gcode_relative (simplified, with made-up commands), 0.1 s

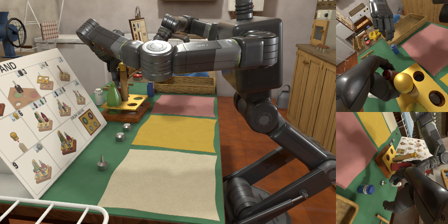R 418 -147 141, 46 -10 -88, 22 97 0, 53, tips 15 13 124, 24 81 125, 6 81 125, -10 40 66, -22 39 60. L 524 21 120, -17 7 -98, 34 94 1, 44, tips 15 -14 124, 23 -73 125, 6 -73 125, -10 -43 56, -22 -42 50. Base. Camera 365 1066 385, -2 -93 -36, -100 3 0

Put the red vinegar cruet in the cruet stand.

T2 G91 G1 X-0.4 Y0.0 Z-2.1 A0.0 B0.0 C0.0 S29.6
